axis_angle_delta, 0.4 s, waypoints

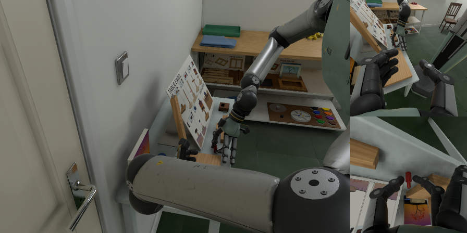R 399 -178 23, 41 22 -88, -48 88 0, 17, tips 0 -18 145, 23 99 132, 0 16 146, -23 102 129. L 437 152 225, -39 -84 -37, -91 41 1, 46, tips 0 33 145, 23 -31 147, 0 -31 147, -23 -31 147. Base. Camera 409 691 727, 16 -83 -54, -98 -19 0

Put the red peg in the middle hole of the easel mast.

right position: 0.0 0.0 0.0; gripper: 0.0; thumb: 0.0 0.6 0.0; index: 0.0 0.3 -0.3; middle: 0.0 -0.6 0.0; ring: 0.0 0.0 0.0
left rotation: -0.79 -0.16 0.59 0.4; gripper: 4.6; thumb: 0.0 0.0 0.0; index: 0.0 0.0 0.0; middle: 0.0 0.0 0.0; ring: 0.0 -0.1 0.0
base: 0.0 0.0 0.0
